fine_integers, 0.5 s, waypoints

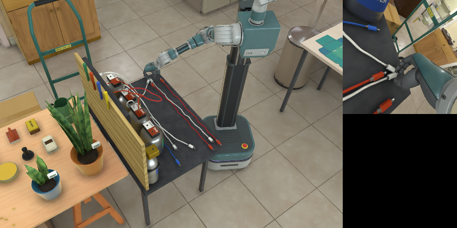R -165 -575 728, -9 3 -100, -30 -95 -1, 21, tips 15 30 124, 24 67 125, 6 64 125, -10 41 62, -21 40 56. Base. Camera 1500 -564 2334, -64 5 -77, 7 100 1
-16469,-57531,72756,-30839,4720,1392,2054,1510,2984,12425,2381,6695,12549,629,6380,12487,-994,4080,6151,-2149,3980,5580,0,0,0

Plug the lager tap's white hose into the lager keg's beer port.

-16249,-56874,74298,-30833,4720,1373,2418,1500,2693,12440,2383,6635,12554,629,6601,12511,-1014,4007,6578,-2141,3907,5915,10,-5,1
